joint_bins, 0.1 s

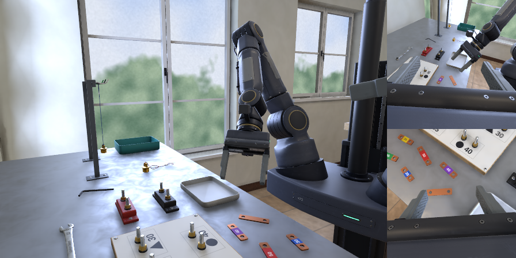R joints 23 11 36 138 75 -10 75, 407 -112 93, 57 33 -75, 53 -85 3, 86. L joints 11 13 -3 97 56 87 69, 436 146 308, 8 -97 -24, -100 -9 3, 110. Torso joints 488. Camera 857 264 316, -61 -77 -18, -78 62 -2

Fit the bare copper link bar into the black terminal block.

120 143 129 124 125 113 136 199 128 128 128 128 128 128 128 255 128
